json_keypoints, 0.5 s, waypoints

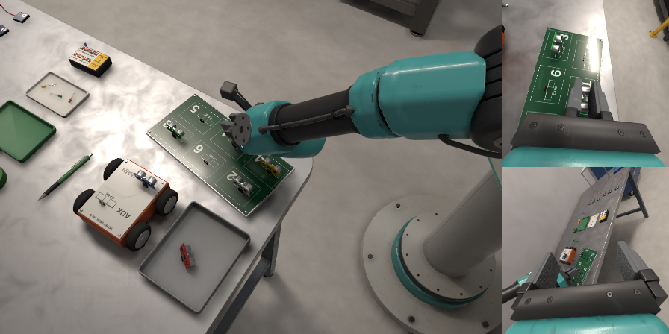R 548 -321 280, 98 6 -20, -7 -83 -56, 94. L 710 -58 76, 55 -57 -61, -72 -70 0, 14. Camera 706 460 783, -3 -51 -86, -100 6 0
{"right": {"points": [430.7, -328.1, 304.2, 551.9, -274.0, 311.4, 544.1, -368.5, 248.0]}, "left": {"points": [643.9, 9.7, 149.9, 697.6, -70.1, 76.2, 722.3, -46.1, 76.2]}}

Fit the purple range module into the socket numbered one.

{"right": {"points": [430.9, -327.9, 304.2, 552.0, -273.9, 311.3, 544.2, -368.3, 247.9]}, "left": {"points": [643.0, 12.4, 131.8, 701.7, -62.9, 58.3, 716.2, -48.8, 58.3]}}
